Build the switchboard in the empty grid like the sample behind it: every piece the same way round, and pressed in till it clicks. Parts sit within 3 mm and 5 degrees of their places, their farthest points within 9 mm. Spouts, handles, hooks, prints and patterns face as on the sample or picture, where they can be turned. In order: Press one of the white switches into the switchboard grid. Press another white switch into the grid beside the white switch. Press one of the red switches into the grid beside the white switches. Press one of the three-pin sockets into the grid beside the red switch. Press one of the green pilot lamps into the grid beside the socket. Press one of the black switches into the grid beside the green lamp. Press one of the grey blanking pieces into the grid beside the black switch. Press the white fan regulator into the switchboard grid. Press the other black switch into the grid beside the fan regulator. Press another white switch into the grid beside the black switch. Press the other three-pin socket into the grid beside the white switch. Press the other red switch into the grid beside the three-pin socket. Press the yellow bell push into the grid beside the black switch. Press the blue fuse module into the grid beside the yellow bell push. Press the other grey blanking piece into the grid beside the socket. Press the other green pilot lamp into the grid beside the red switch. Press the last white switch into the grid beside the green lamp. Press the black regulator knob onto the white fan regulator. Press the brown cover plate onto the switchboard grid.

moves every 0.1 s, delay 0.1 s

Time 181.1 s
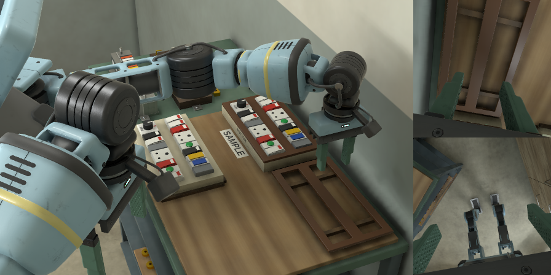C537 R468646387500600500466500406110e429625330 L562701491501600500406501466046e490657516

hold
L501509502
L502519503501500501500
L502527502
L501531500
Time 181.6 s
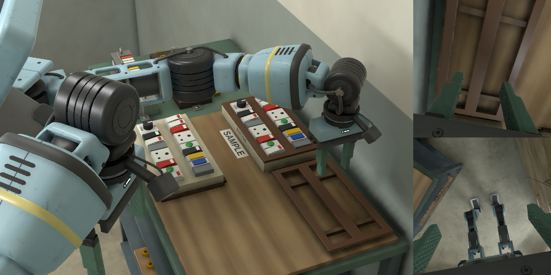C537 R468646387500600500465500406110e429625330 L563706491500600501406500466046e490659516

L500532500
L500531501
L500528501
L500523500
L500516500
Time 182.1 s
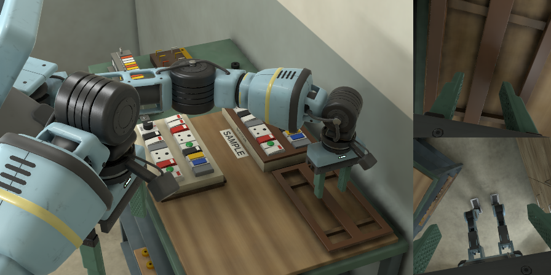C537 R468646387500600500465500406110e429625330 L563722492500600501406500466046e490666516

L500511500
L500507500
L500504499
hold
hold
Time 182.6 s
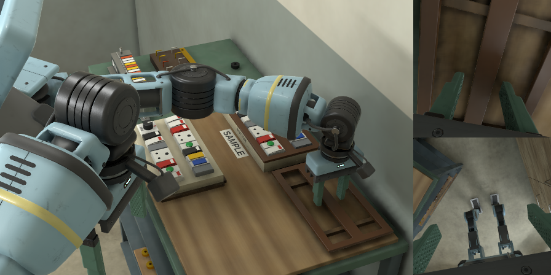C537 R468646387500600500465500406110e429625330 L563726491500600501406500466046e490669515

L500500500500500500460
L500500500500500500460
L500500500500500500461
hold
hold
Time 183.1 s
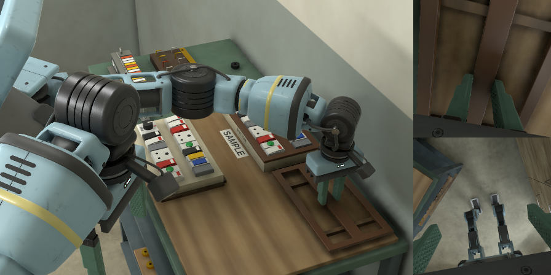C537 R468646387500600500465500406110e429625330 L563726491500600501406500466024e490669515

hold
L500494500
L499486501
L496474502
L490467505
L477473512e488487534
L464485518e478493548
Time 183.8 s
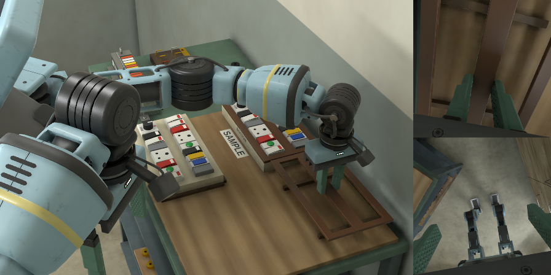C537 R468646386500600500465500406110e429625330 L561717492500600501406501466024e489665519

L454495523e470498554
L450498524
L448500525
L447500525
L447500526
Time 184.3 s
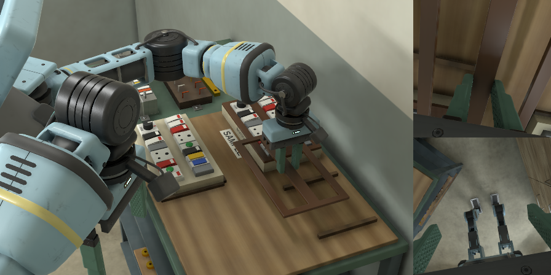C537 R468646387500600500466500406110e429625330 L538713504501600501406501466024e473663546

L447500526
L447500526
L447500526
L447500526
L447500525
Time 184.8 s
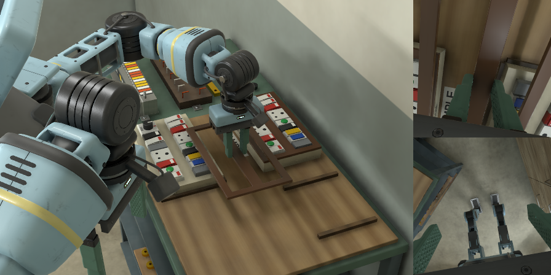C537 R468646387500600500465500406110e429625330 L511713518501600501406501466024e449661565

L448500525500501501500e444495518
L449500525
L454500522
L461500519
L474500513
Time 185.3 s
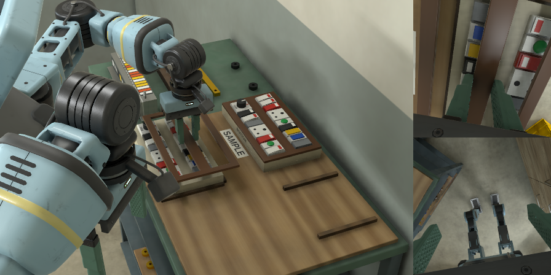C537 R468646387500600500465500406110e429625330 L484713532500600501406501467024e419657574

L487500507
L495500503e494503500
hold
hold
hold
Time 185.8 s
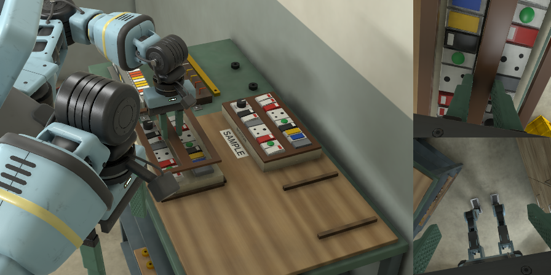C537 R468646387500600500465500406110e429625330 L476713536500600500406500467024e409657575

L501503498
L502506496500499500500
L502509497
L501510499
L500510500
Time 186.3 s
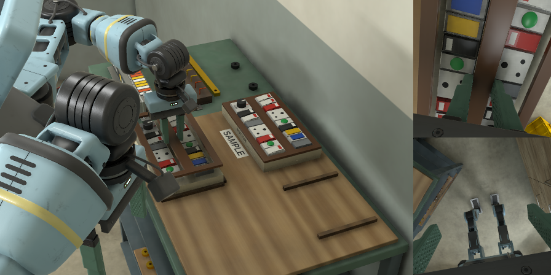C537 R468646387500600500465500406110e429625330 L477716535500600501406500466024e411657575

L500508500
L500506500
L500504500
hold
hold
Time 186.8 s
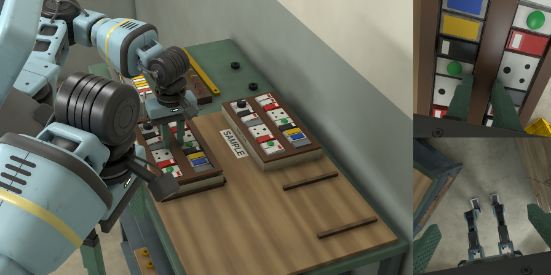C537 R468646387500600500465500406110e429625330 L477720535500600501406500466024e411657575

L500500500499500500510
L500500500499500500506
hold
hold
hold
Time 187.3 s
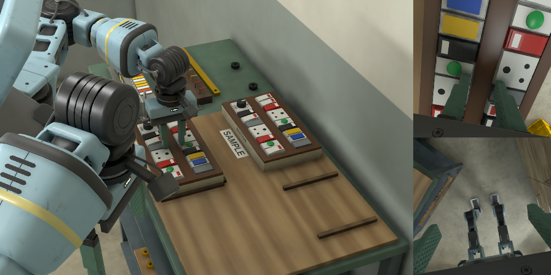C537 R468646387500600500465500406110e429625330 L477720535500600500406500466030e411657575

hold
hold
L500500500500500500469
hold
hold
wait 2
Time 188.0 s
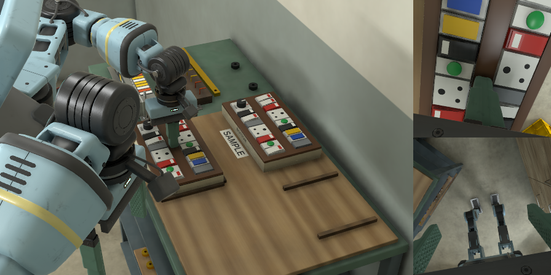C537 R468646387500600500465500406110e429625330 L477720535500600500406500466000e411657575

hold
L500503500
L501505500
L501509500
L500512500
L500516500500500500500
L500518500
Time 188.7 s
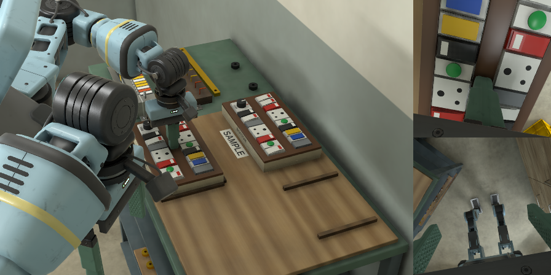C537 R467646386500600500466500406110e429625330 L477721535500600500406500466000e411656575

L500519500
L500520500
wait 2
L500509500e500503500
L500499500e499504500
L500493500
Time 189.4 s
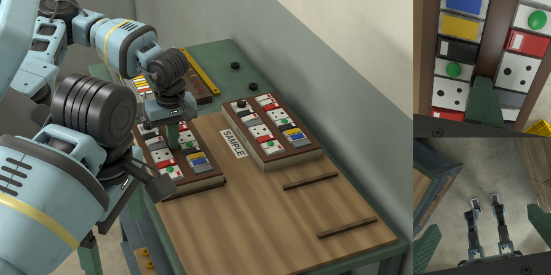C537 R467647386500600500465500406110e429626330 L477721535500600500406501466000e411657575

L499488499500500500540
L494478499500500500540
L491468500500500499540
L488462500500500500540e488501500
L486460500500500500540e491503499
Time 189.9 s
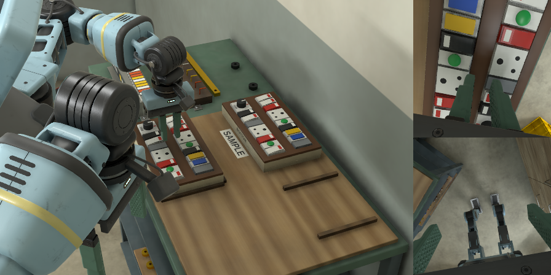C537 R468646386500600500465500406110e428625330 L475712535500600500406500466027e408656575

L489460500500500500538
L493461500e501493499
L497462500e504486499
L499465500e504483499
L500475500e505485498
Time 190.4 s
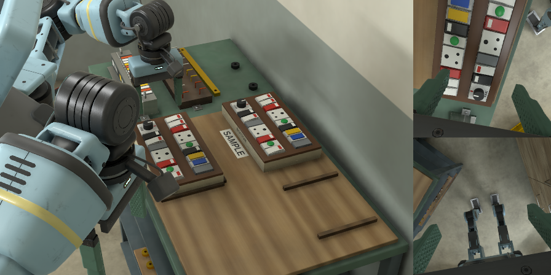C537 R468646387500600500465500406110e429625330 L470690535501600500406501465080e406654575

L501487500e502490499
L501495500
hold
L500500500
hold
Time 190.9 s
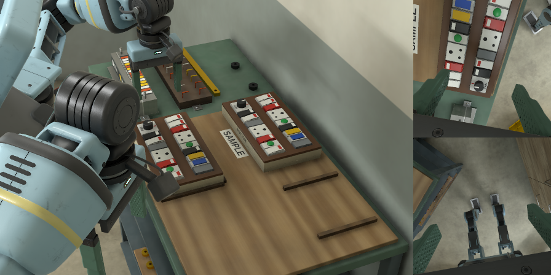C537 R468646387500600500466500406110e429625330 L470683535500600500406500465080e407650574

hold
hold
hold
hold
hold
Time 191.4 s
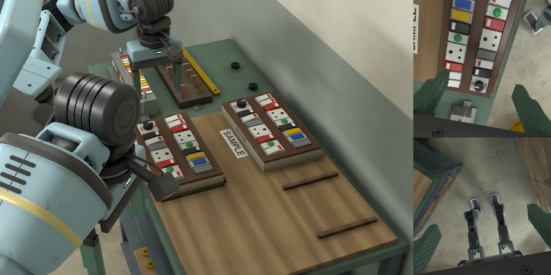C537 R468646387500600500465500406110e429625330 L470683535500600500406500466080e407650574

hold
hold
hold
hold
hold
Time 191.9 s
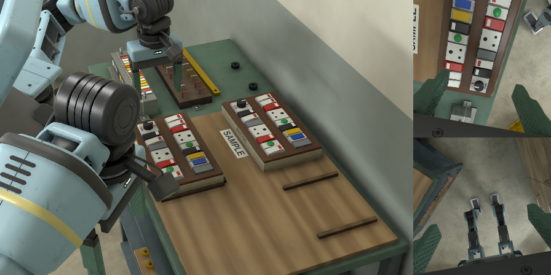C537 R468646387500600500465500406110e429625330 L470683535500600500406500465080e407650574

done
